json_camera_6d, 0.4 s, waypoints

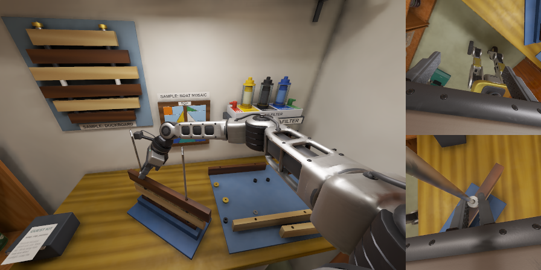R -230 146 534, -58 78 25, -26 -46 85, 17. L -340 98 97, 0 88 48, 85 -26 47, 110. Base. Head -32 29. Camera 579, 0 -88 -48
{"right": {"position": [-0.230, 0.146, 0.534], "rotation": [-0.771, -0.426, -0.474, -0.264, -0.464, 0.846], "gripper": 0.017}, "left": {"position": [-0.340, 0.098, 0.097], "rotation": [-0.532, -0.406, 0.743, 0.847, -0.255, 0.466], "gripper": 0.110}, "base": [0.000, 0.000, 0.000], "head": [-0.560, 0.500]}

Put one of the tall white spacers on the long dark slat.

{"right": {"position": [-0.230, 0.148, 0.535], "rotation": [-0.772, -0.425, -0.473, -0.265, -0.462, 0.846], "gripper": 0.031}, "left": {"position": [-0.340, 0.098, 0.097], "rotation": [-0.532, -0.406, 0.743, 0.847, -0.255, 0.466], "gripper": 0.110}, "base": [0.000, 0.000, 0.000], "head": [-0.560, 0.501]}
